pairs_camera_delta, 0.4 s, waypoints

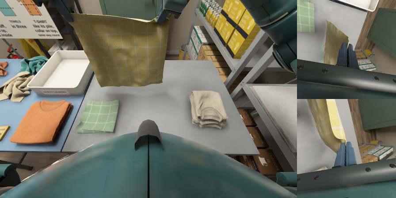R 41 -264 389, -23 5 97, 6 -100 7, 2. L -258 -268 391, 0 26 96, 0 -96 26, 2. Base. Head 0 53. Camera 1349, 0 -61 -79

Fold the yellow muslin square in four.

R: position x=+0 y=+0 z=+0 rotation rx=+0.1 ry=+0.2 rz=-0.1 grip=-2 | L: position x=+0 y=+0 z=+0 rotation rx=+0.0 ry=+0.0 rz=+0.1 grip=-2
